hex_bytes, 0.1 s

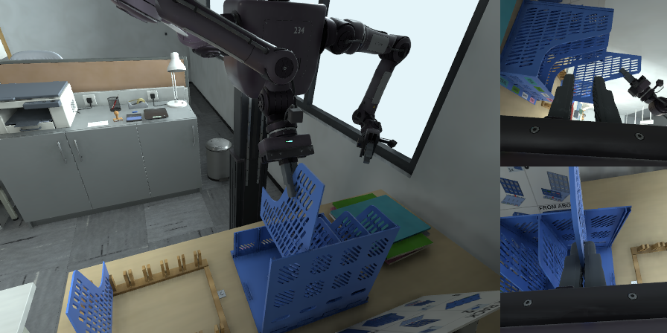R 110 341 453, 21 76 -61, -95 0 -32, 2. L 456 461 836, -39 14 -91, -6 -99 -13, 20. Base. Camera 728, 2 53 85, 100 -4 0

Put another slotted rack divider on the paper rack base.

78E7FC891800800800FEF800800800800800800D04800800800
